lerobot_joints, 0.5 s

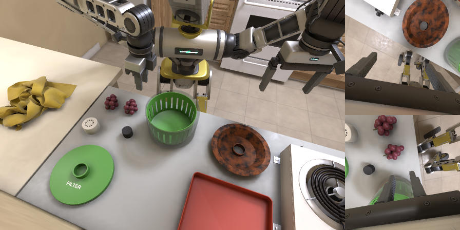R joints 152 36 -120 108 -43 93 -16, 336 -159 997, -2 -8 -100, -96 27 0, 32. L joints -29 141 57 80 -48 108 -146, 409 257 1079, 0 0 -100, 0 -100 0, 110. Torso joints 226. Base. Camera 787 -36 1415, -61 -2 -79, -6 100 2
{"right_j1.pos": 151.8, "right_j2.pos": 35.5, "right_j3.pos": -119.9, "right_j4.pos": 108.2, "right_j5.pos": -43.0, "right_j6.pos": 93.0, "right_j7.pos": -16.2, "right_grip.pos": 29, "left_j1.pos": -28.9, "left_j2.pos": 141.2, "left_j3.pos": 56.7, "left_j4.pos": 80.2, "left_j5.pos": -47.8, "left_j6.pos": 107.8, "left_j7.pos": -145.8, "left_grip.pos": 100, "t1.pos": 226.4, "forward.pos": 0.0, "left.pos": 0.0, "turn_left.pos": 0.0}

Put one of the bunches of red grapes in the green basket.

{"right_j1.pos": 149.9, "right_j2.pos": 37.1, "right_j3.pos": -119.5, "right_j4.pos": 108.2, "right_j5.pos": -43.5, "right_j6.pos": 94.3, "right_j7.pos": 5.4, "right_grip.pos": 36, "left_j1.pos": -28.9, "left_j2.pos": 141.2, "left_j3.pos": 56.7, "left_j4.pos": 80.1, "left_j5.pos": -47.8, "left_j6.pos": 107.8, "left_j7.pos": -145.8, "left_grip.pos": 100, "t1.pos": 226.3, "forward.pos": 0.0, "left.pos": 0.0, "turn_left.pos": 0.0}
